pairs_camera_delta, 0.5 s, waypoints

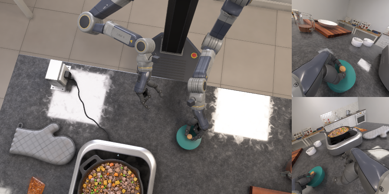R 35 16 1123, 56 72 42, -73 66 -18, 42, tips 15 8 125, 15 86 126, 7 43 74, -10 40 66, -21 39 60. L 201 177 1182, -48 74 47, -77 -62 18, 7, tips 18 -32 124, 16 -63 125, 6 -45 63, -10 -43 56, -22 -42 51. Base. Camera 1243, 0 -26 -97

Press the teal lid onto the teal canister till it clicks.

R: position x=+0 y=+2 z=+0 rotation rx=+0.1 ry=+0.0 rz=+0.0 grip=-1 thumb thumb_x=+0 thumb_y=+1 thumb_z=+0 index index_x=+0 index_y=+0 index_z=+0 middle middle_x=+0 middle_y=+0 middle_z=+0 ring ring_x=+0 ring_y=+0 ring_z=-1 little little_x=+0 little_y=+0 little_z=+0 | L: position x=+6 y=-4 z=-6 rotation rx=+1.7 ry=+0.2 rz=-0.3 grip=+9 thumb thumb_x=-1 thumb_y=+9 thumb_z=+0 index index_x=-1 index_y=-8 index_z=+1 middle middle_x=+0 middle_y=+0 middle_z=+1 ring ring_x=+0 ring_y=+0 ring_z=+1 little little_x=+0 little_y=+0 little_z=+0 | base forward=+0 left=+0 turn_left=+0.0
